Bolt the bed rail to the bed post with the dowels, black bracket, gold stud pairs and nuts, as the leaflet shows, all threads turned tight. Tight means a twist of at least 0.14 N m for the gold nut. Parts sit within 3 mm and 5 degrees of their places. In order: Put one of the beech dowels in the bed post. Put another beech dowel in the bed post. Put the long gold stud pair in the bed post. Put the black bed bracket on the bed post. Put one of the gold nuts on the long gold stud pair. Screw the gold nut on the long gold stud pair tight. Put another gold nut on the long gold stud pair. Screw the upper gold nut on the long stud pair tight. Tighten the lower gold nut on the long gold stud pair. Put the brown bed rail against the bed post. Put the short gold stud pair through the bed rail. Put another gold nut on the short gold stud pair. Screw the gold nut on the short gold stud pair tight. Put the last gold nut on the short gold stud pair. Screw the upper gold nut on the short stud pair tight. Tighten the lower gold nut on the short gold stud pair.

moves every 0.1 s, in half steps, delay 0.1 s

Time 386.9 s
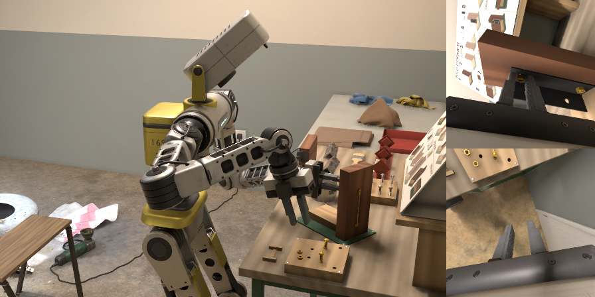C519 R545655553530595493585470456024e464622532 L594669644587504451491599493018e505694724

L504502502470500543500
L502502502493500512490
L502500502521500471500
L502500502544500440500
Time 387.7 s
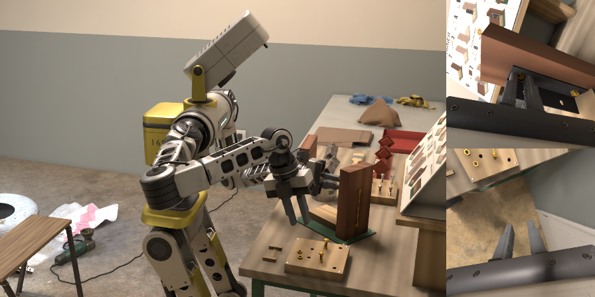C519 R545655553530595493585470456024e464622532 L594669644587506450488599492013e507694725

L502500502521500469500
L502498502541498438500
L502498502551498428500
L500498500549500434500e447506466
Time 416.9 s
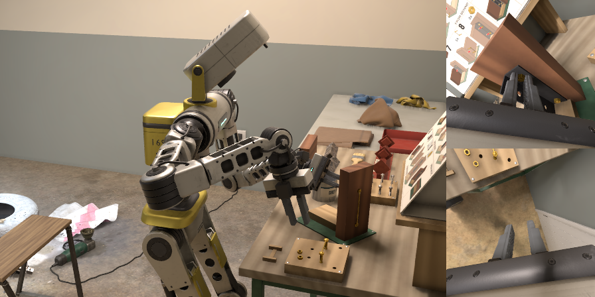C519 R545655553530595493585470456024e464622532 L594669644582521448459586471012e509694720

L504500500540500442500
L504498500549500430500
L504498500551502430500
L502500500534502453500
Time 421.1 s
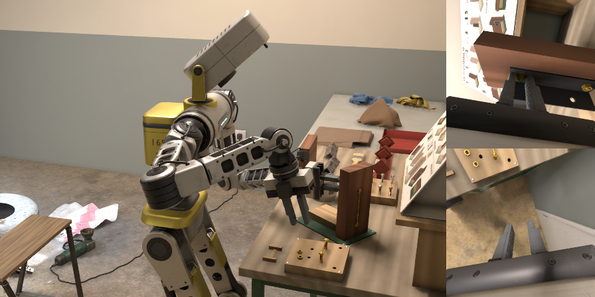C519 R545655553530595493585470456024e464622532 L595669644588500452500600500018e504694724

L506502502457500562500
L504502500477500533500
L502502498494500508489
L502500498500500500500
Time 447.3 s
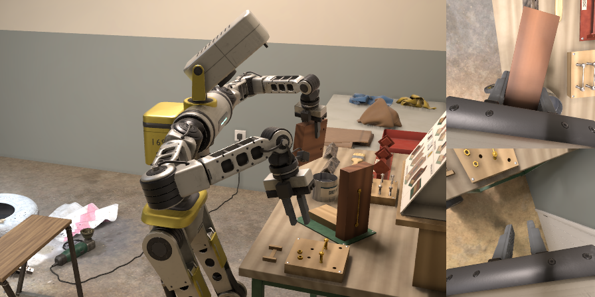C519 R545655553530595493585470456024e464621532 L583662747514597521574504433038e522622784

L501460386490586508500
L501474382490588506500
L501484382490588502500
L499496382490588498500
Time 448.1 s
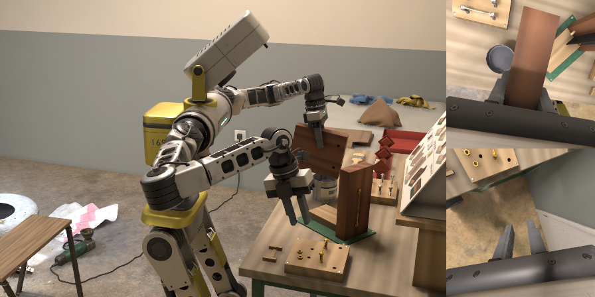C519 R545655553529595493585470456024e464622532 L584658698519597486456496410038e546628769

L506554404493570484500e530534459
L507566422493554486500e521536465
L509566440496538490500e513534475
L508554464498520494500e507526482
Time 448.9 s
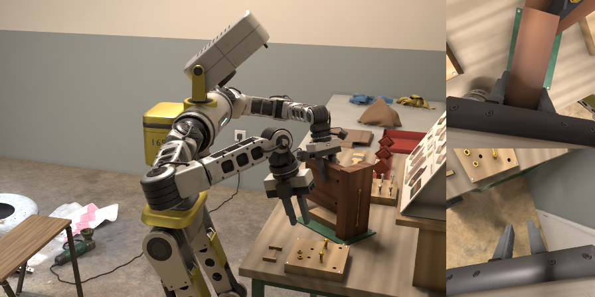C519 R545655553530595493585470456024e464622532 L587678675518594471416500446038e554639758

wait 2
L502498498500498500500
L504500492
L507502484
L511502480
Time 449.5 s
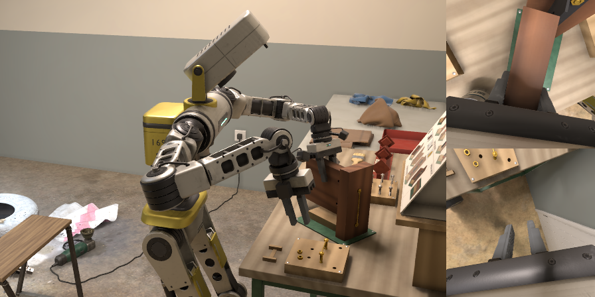C519 R545655553530595493585470456024e464622532 L587678674519594471417500445038e554639757

L511498480
L507496482
L505496486
L504496490
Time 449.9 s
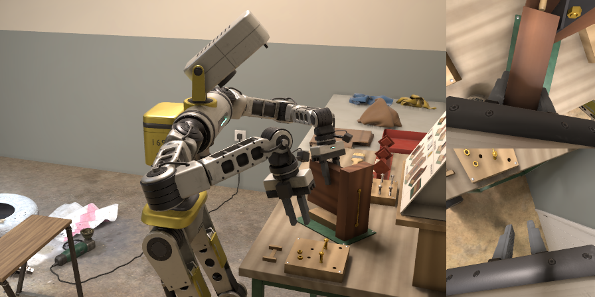C519 R545655553529595493585470456024e464622532 L590679670519594472417500445038e557640753

hold
hold
hold
L500496500
L502496496
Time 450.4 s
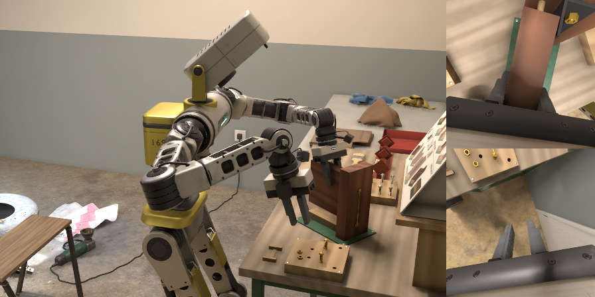C519 R545655553530595493585470456024e464622532 L590679668519594471417500445038e557641751

L504496494
L504496492
L504496492
L504496490500498500500
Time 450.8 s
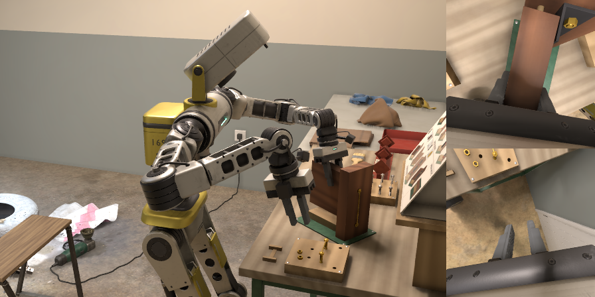C519 R545655553530595493585470456024e464622532 L591679667519594471417500445038e558641750

L504496492500496500500
L504496492500496500500
L504496492
L504496492500498500500
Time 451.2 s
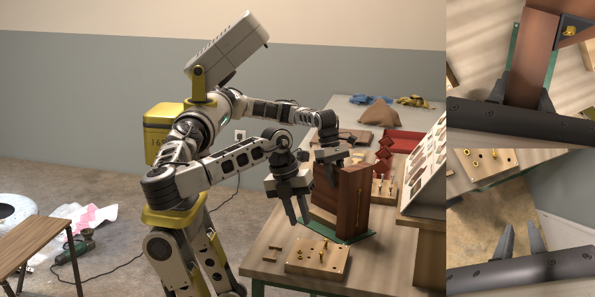C519 R545655553530595493585470456024e464622532 L592679665519594472418500443038e559641748

L504496492
L504496492
L506496492
hold
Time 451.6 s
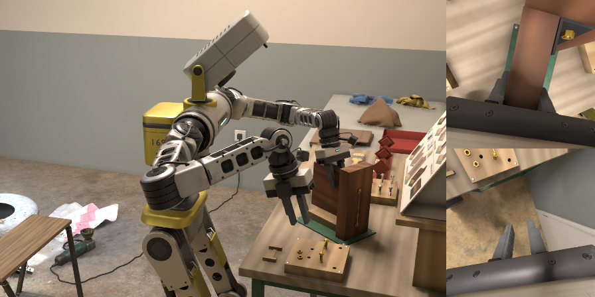C519 R545655554530595493585470456024e464622532 L592679664520594472418500443038e560641747

L500496498
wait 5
L500496500
hold
hold
hold
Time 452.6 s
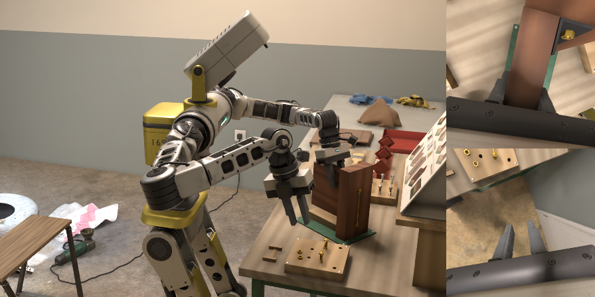C519 R545655553530595493585470456024e464622532 L592679664520594472418500443038e560641747

hold
L500500498500500500512
hold
hold
hold
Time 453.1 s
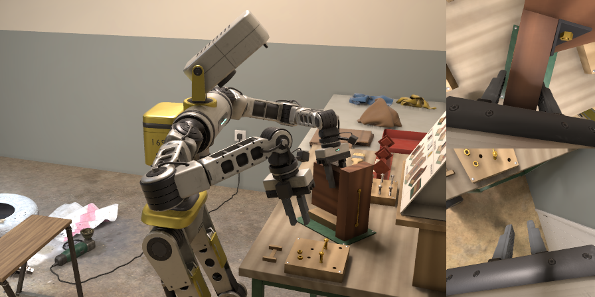C519 R545655553530595493585470456024e464622532 L592678664520594472418500443050e560641747

L500492502
L500474500
L500450500
L500430500
L500426500
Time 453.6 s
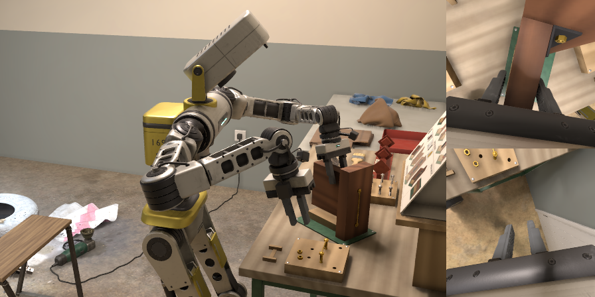C519 R545655553530595493585470456024e464622532 L592673664520594472418500443050e561639746

L498440500
L500462500
L500484500
hold
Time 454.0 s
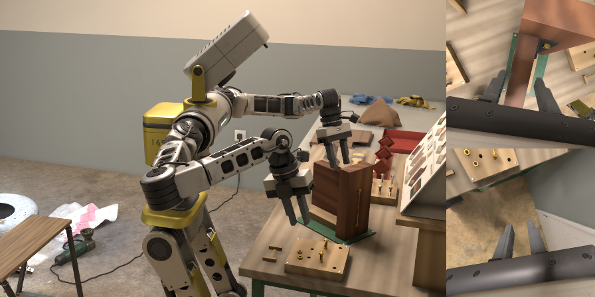C519 R545655553530595493585470456024e464622532 L592660664520594472418500442050e563634745

hold
L500484500
L498462500
L490434502
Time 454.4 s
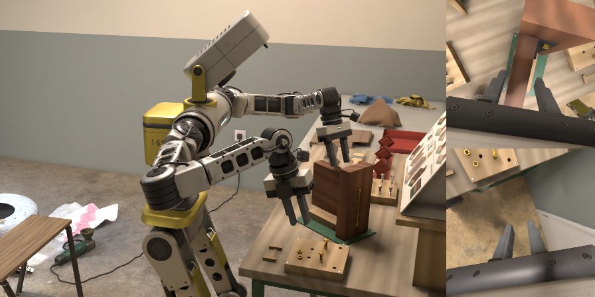C519 R545655553530595493585470456024e464622532 L592659664519594472418500443050e563633744

L482416503
L478420505
L480438505
L488466502
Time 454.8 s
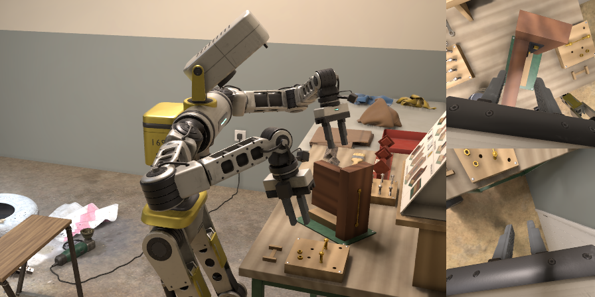C519 R545655553530595493585470456024e464622532 L589643665520594472418500442050e565626742

hold
L500500500500500500500
hold
B500500499
B500500493
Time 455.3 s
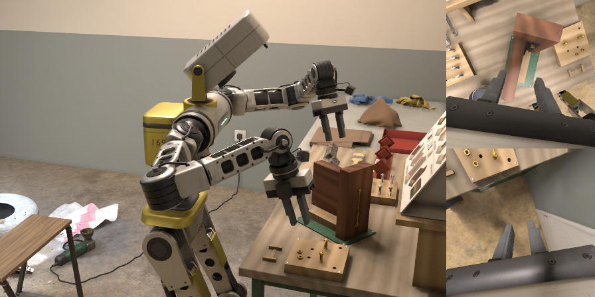C519 R545655553530595493585470456024e464622532 L588639665520594472418500442050e565623742

B500500481
B500500466
R498500498 L498500498 B500500453
B500500443
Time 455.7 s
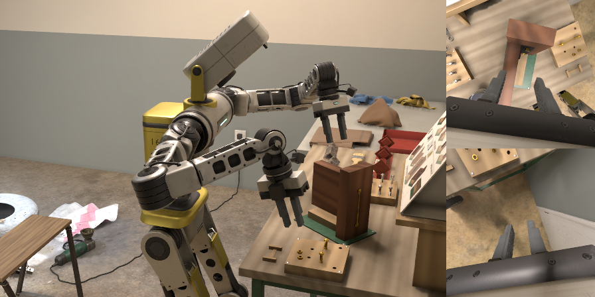C519 R539655549529595491582470452024e457622532 L588639659518594471415500447050e569623737

R498500498 L500500498 B500500435
L500500498 B500500429
B500500425
B500500425
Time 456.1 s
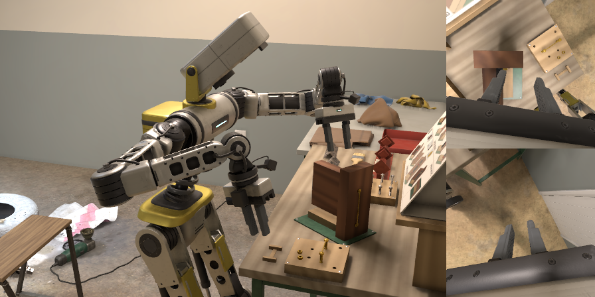C519 R516655538527595486572470437024e432622537 L585639637512594468407500464050e581623716

B500500427
B500500432
B500500440
B500500450
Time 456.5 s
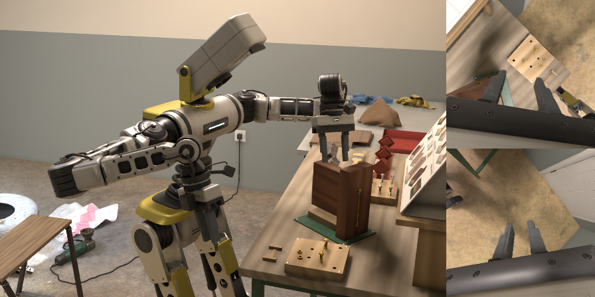C519 R488655531523595480556470423024e406622549 L576639612505594466401500485050e590623691

B500500462
L501500502 B500500475
R503500500
L502500503
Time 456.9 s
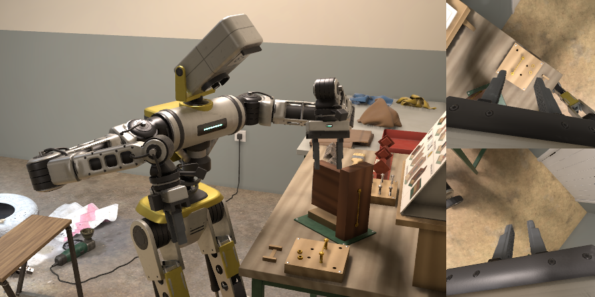C519 R472655530521595478547470417024e392622558 L569639600501594466400500497050e593623677

R503500500
hold
hold
L496522495515502489464e497480482
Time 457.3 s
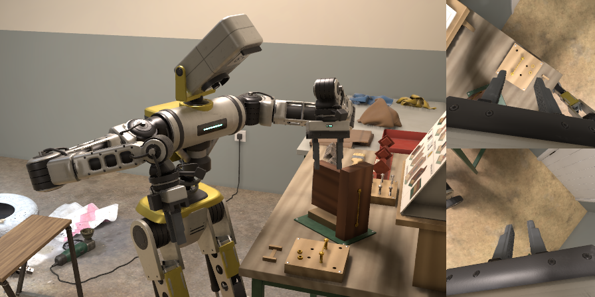C519 R472655531521595478547470417024e393622557 L569639600501594466400500497050e593623677

L493548490532504477500e487454455
L487568485552506462500e471432420
L483578483566508455500e447424385
L480580480572508453500e418424367
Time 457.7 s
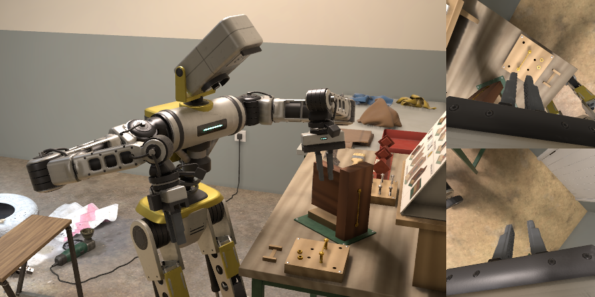C519 R472655531520595478547470417024e393622557 L568648599515598487401516502014e590615667

L480584480574506456500e391446359
L481592477567504464500e375484366
L484602477556502472500e375526386
L495610489536502481500e412560423
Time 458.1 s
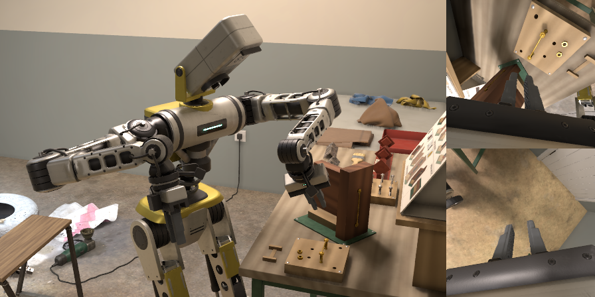C519 R472655530520595477547470417024e393622557 L563666594545582536411539522014e569605638

L507608503519502492500e459570463
L515582511508502497500
L517550513
L509522509
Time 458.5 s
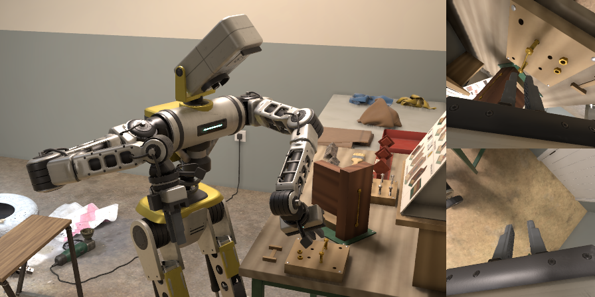C519 R472655531520595478547470417024e393622557 L564687593552569550415542530014e557617627

hold
hold
hold
L505506504
L510514510
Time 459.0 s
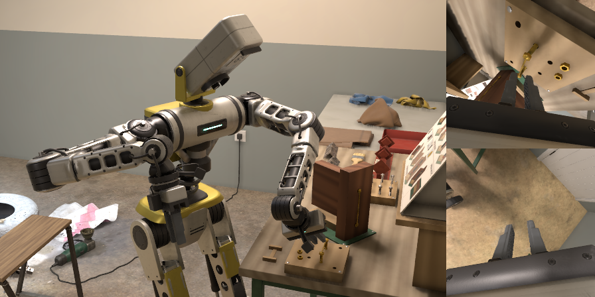C519 R472655530521595478547470417024e393622557 L565690594552569550415542531014e558618628

L515522517
L517524517
L514518512
L509512509
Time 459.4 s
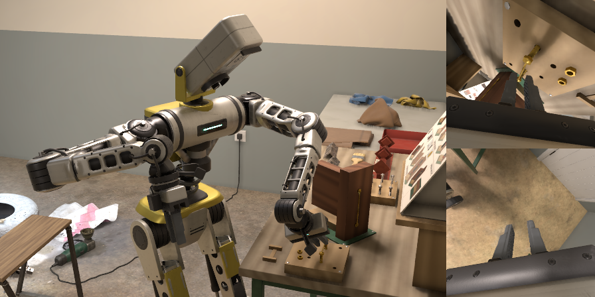C519 R472655530521595478547470417024e393622557 L568694597552569550415542531014e560620629

hold
hold
hold
L500500500501500502486
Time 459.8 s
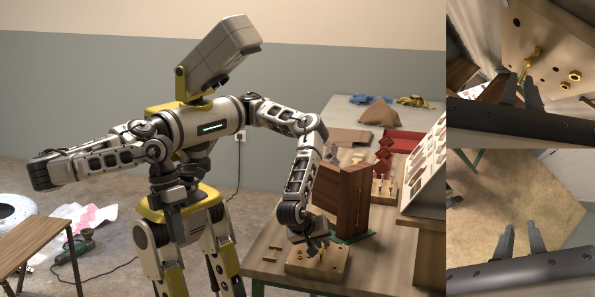C519 R472655530521595478547470417024e393622557 L569695598552569550415542531014e561621630

hold
hold
hold
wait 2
L500484500
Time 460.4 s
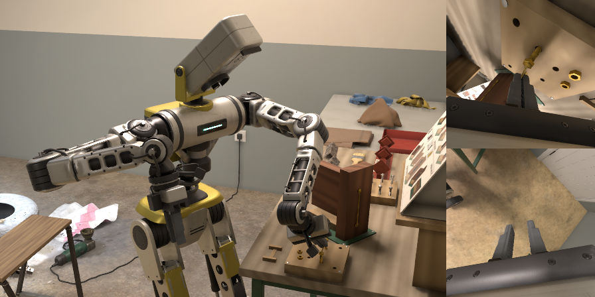C519 R472655530521595478547470417024e393622557 L569695598552570550414542531002e561621630

L501466502
L500436507497500502500
L500412517494502505500e529424530
L503390528491502509500
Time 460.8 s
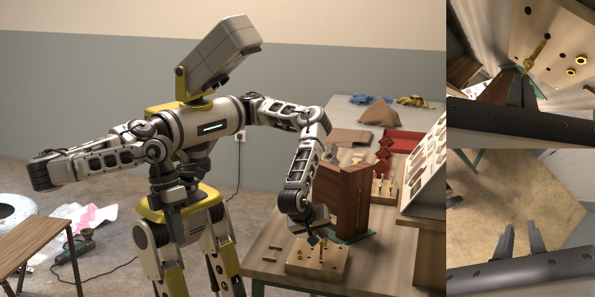C519 R472655530521595478547470417024e393622557 L569685599551571548414541530002e564616632

L503378535490502510500e540406562
L507376544487504512500e532392578
L512378551485506513500e531396594
L518384559483506517500e538420613
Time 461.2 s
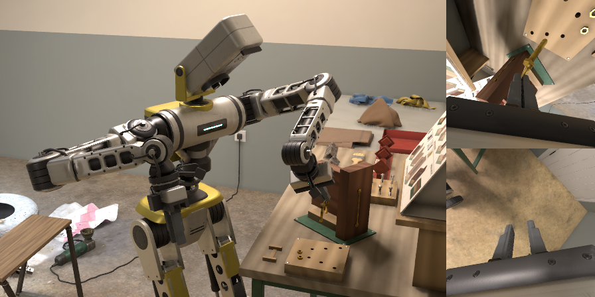C519 R472656530521595478547470417024e393622557 L571660608547579539412538530002e572594645

L524390564480506520500e541444628
L532400571476508522500e544466646
L541410577472510526500e541488658
L548426584468512528500
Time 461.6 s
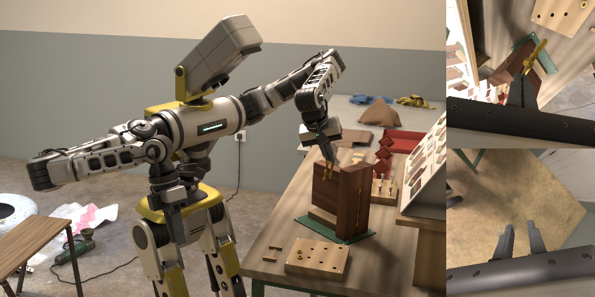C519 R472655530521595478547470417024e393622557 L576637622536590522409529529002e580581673

L557440589465512530500
L564462592463514531500
L570482593460514534500
L571508592457514533500
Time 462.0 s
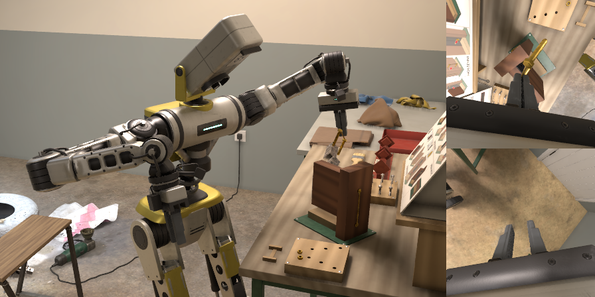C519 R472655531521595478547470417024e393622557 L589626641515599494407517533002e586590709

L573530588456514532500
L572552579460514529500
L568570570461514528500
L563586556463512524500
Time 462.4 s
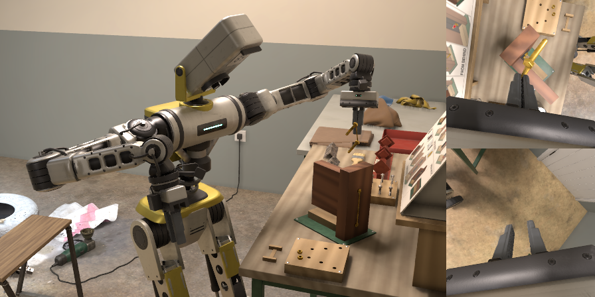C519 R472655531521595478547470417024e393622557 L604634659490592462408506539002e580614735

L556600546466510522500
L549610534470510520500
L541618522473508517500
L533624511478506514500
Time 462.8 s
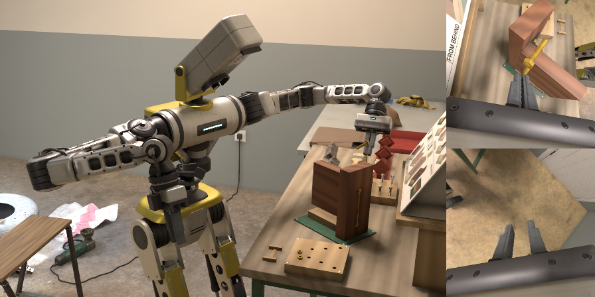C519 R472655531521595478547470417024e393622557 L615656668472577442411501545002e574623743

L524624502483506510500
L513610493486504508500
L501590484489502505500
L489554481494502502500
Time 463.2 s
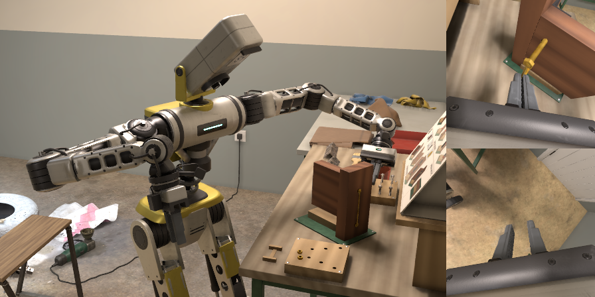C519 R472655530521595478547470417024e393622557 L619681668463566434412499548002e578622738

L480522482
L485504489
L495498496498500501500
hold
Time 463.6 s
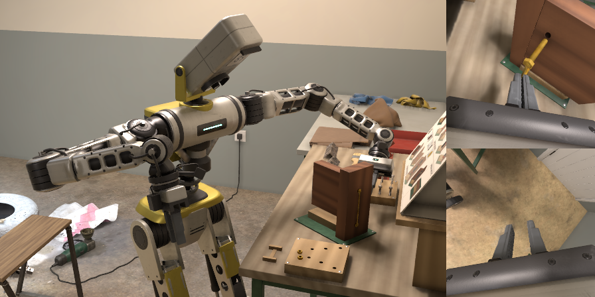C519 R472655531521595478547470417024e393622557 L616686665463565433413500549002e580622736

hold
L499500498
L498500497500502503500
L495502494496504505500
